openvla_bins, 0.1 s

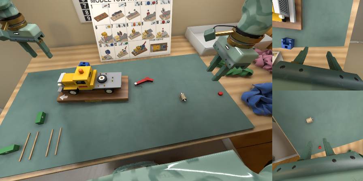R 281 -63 403, -1 57 82, -3 -82 57, 36. L -419 -160 491, 0 57 82, -100 -7 5, 62. Base. Head -10 55. Camera 435, 0 -57 -82

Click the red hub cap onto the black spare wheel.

148 131 131 128 128 128 84 128 128 128 128 128 128 144 128 128 128 128 128
